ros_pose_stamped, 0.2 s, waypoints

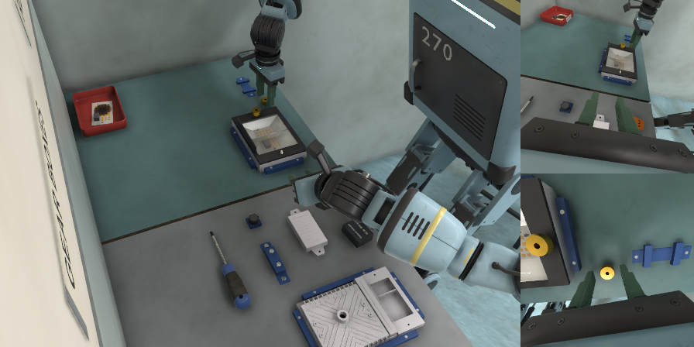R 301 -420 27, 1 0 -100, 12 -99 0, 44. L 413 -13 134, -1 -82 -57, -100 2 -1, 30. Base. Camera 801 574 873, -31 -62 -72, -91 42 2
right_pose: {position: {x: 0.3010, y: -0.4199, z: 0.0266}, orientation: {x: 0.998, y: 0.058, z: 0.004, w: 0.001}}
right_gripper: {position: 0.0441}
left_pose: {position: {x: 0.4131, y: -0.0132, z: 0.1335}, orientation: {x: 0.619, y: -0.636, z: 0.327, w: 0.326}}
left_gripper: {position: 0.0305}
base: {forward: 0.0000, left: 0.0000, turn_left: 0.000}

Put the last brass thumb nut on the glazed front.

right_pose: {position: {x: 0.3013, y: -0.4200, z: 0.0151}, orientation: {x: 0.998, y: 0.060, z: 0.003, w: 0.000}}
left_pose: {position: {x: 0.4127, y: -0.0138, z: 0.1329}, orientation: {x: 0.618, y: -0.635, z: 0.327, w: 0.329}}
base: {forward: 0.0001, left: 0.0006, turn_left: 0.000}
